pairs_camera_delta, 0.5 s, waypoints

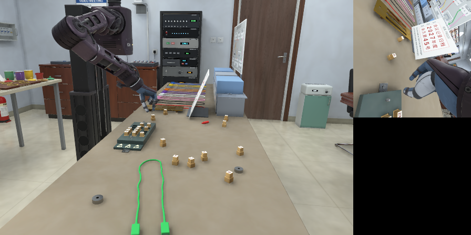R -119 -39 1110, 20 98 9, 71 -21 67, 12, tips 12 22 105, 12 56 106, 5 36 62, -8 33 56, -18 33 50. Base. Camera 359, 1 -96 -28

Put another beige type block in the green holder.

position x=+2 y=-15 z=+49 rotation rx=+3.5 ry=-35.0 rz=-2.4 grip=-1 thumb thumb_x=+0 thumb_y=+0 thumb_z=+0 index index_x=+0 index_y=+0 index_z=+0 middle middle_x=+0 middle_y=+0 middle_z=+0 ring ring_x=+0 ring_y=+0 ring_z=+0 little little_x=-1 little_y=+0 little_z=-1 | base forward=+0 left=+0 turn_left=+0.0
